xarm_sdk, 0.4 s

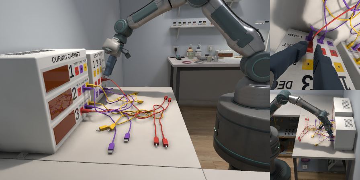R 717 185 132, 28 31 -91, -42 89 17, 21. Base. Camera 164 904 314, 45 -84 -30, -88 -47 -3
arm.set_servo_cartesian([717.3, 184.8, 132.4, 169.4, 22.3, -158.7])
arm.set_gripper_position(196)
base.move(0.0, 0.0, 0.0)

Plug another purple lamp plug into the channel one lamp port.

arm.set_servo_cartesian([653.6, 232.9, 136.8, 170.4, 22.0, -142.6])
